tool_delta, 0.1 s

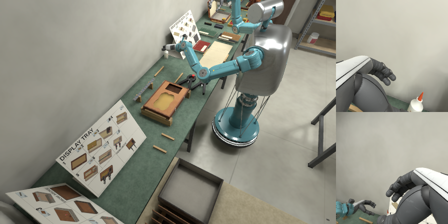R 365 605 1584, -44 54 -72, -90 -27 35, 39, tips 15 19 125, 24 73 125, 6 74 125. L 13 856 1414, -11 63 77, 99 1 13, 64, tips 15 -8 125, 24 -86 125, 6 -86 125. Base. Camera 1011, 0 76 65, 100 -1 0

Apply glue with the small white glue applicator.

R500500500500500500501t500499500i500500500m500500500 L498491541503501496501t500500500i500500500m500500500 B500500500
